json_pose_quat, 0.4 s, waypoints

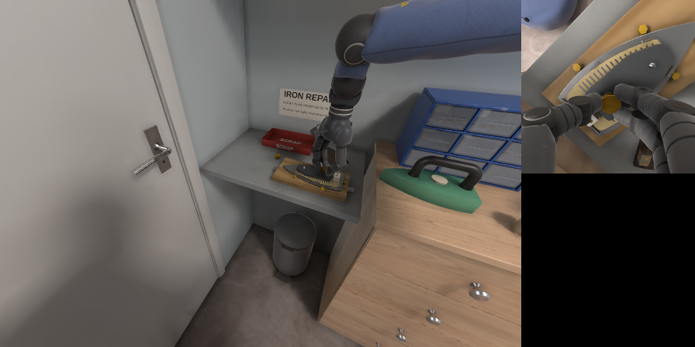R 687 -43 927, 0 0 -100, 80 59 0, 13, tips 0 -18 176, 15 16 177, -15 18 177. Base. Camera 138 21 1300, 75 23 -62, 28 -96 0
{"arm": {"position": [0.687, -0.043, 0.927], "rotation": [0.001, -0.451, -0.893, 0.002], "gripper": 0.013, "thumb": [0.000, -0.018, 0.176], "index": [0.015, 0.016, 0.177], "middle": [-0.015, 0.018, 0.177]}, "base": [0.000, 0.000, 0.000]}

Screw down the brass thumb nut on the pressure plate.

{"arm": {"position": [0.688, -0.043, 0.935], "rotation": [0.003, -0.355, -0.935, 0.003], "gripper": 0.020, "thumb": [0.000, -0.023, 0.176], "index": [0.015, 0.021, 0.177], "middle": [-0.015, 0.022, 0.178]}}
